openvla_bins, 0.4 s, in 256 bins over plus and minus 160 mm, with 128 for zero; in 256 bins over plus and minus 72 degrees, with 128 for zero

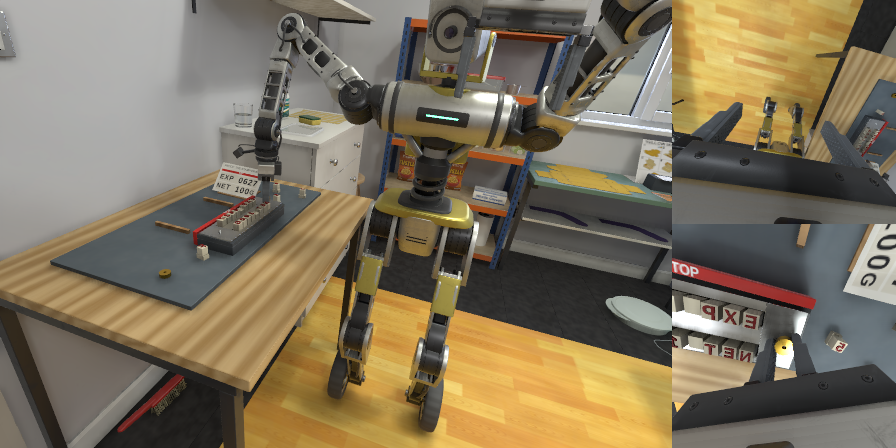R -219 -84 1100, -10 90 43, -16 -44 88, 23. L 227 -172 466, -9 90 43, -95 -22 24, 110. Base. Camera 491, 9 -90 -43

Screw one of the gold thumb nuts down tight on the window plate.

128 128 128 121 202 164 46 128 128 128 128 128 128 255 128 128 128
